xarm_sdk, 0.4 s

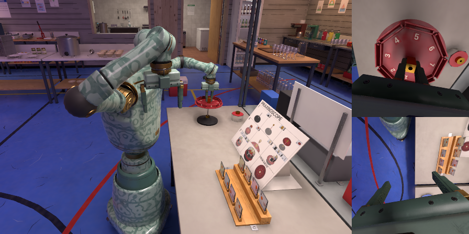R 323 -374 420, 2 0 -100, 85 53 1, 110. L 391 389 166, 0 -1 -100, 94 34 0, 22. Base. Camera 550 -1024 715, -24 87 -44, 96 27 0
right.set_servo_cartesian([322.7, -373.7, 420.1, 179.2, 0.4, 122.1])
right.set_gripper_position(850)
left.set_servo_cartesian([391.5, 388.7, 165.7, -179.8, 0.3, 109.8])
left.set_gripper_position(168)
base.move(0.0, 0.0, 0.0)

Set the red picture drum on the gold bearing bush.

right.set_servo_cartesian([322.7, -373.9, 420.0, 179.1, 0.4, 122.1])
left.set_servo_cartesian([391.7, 387.8, 155.9, -179.6, 0.7, 110.2])
left.set_gripper_position(0)
base.move(0.0, 0.2, 0.0)
